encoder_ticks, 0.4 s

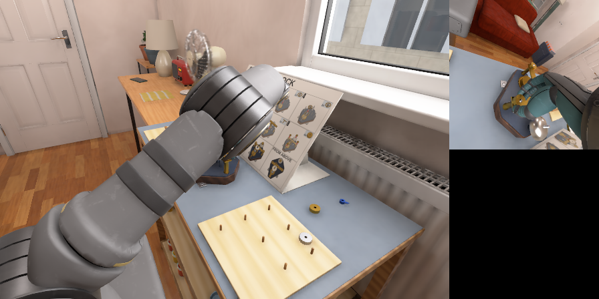R joints -2 54 47 64 -1 82 -102, 430 293 89, 0 -1 -100, -75 66 -1, 19, tips 13 22 104, 20 54 105, 5 54 105. Torso joints 450. Base. Camera 158 -196 428, 41 76 -50, 88 -47 1
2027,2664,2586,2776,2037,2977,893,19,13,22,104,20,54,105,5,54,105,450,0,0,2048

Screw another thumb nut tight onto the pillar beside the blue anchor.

2149,2378,2550,3193,2227,2451,1313,4,13,33,102,19,48,103,5,47,102,450,0,0,2048
